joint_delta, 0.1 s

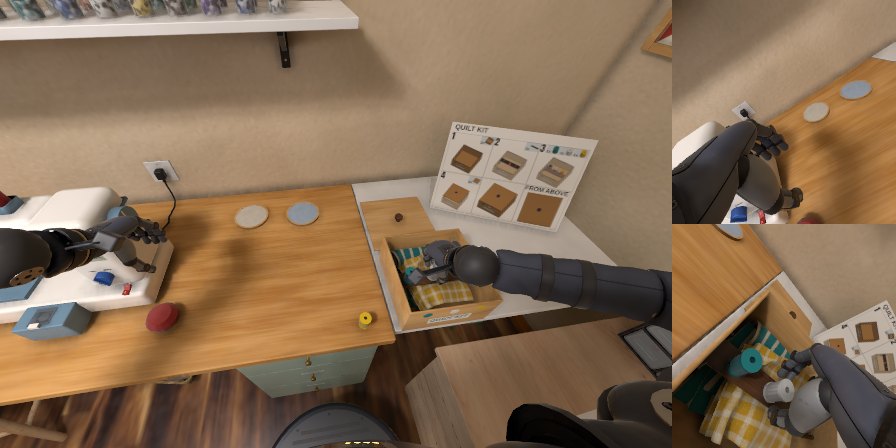R joints 47 72 -78 127 21 -68 67, 440 -318 84, 0 -21 -98, 100 -1 0, 40, tips 15 20 124, 23 75 125, 7 75 125, -10 41 60, -21 40 54. L joints 33 84 -39 126 53 -51 53, 488 324 226, 13 -14 -98, -99 1 -14, 54, tips 15 -12 125, 21 -81 125, 4 -81 125, -13 -82 122, -28 -84 109. Torso joints 699. Base. Head -8 48. Camera 128 -11 658, 66 -9 -74, -14 -99 0

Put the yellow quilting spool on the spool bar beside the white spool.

R502501501502502498499502t500499500i500500500m500501500r500499503l500499504 L500500500500500500500499t500500500i500500500m500500500r500500500l500500500 B500500500
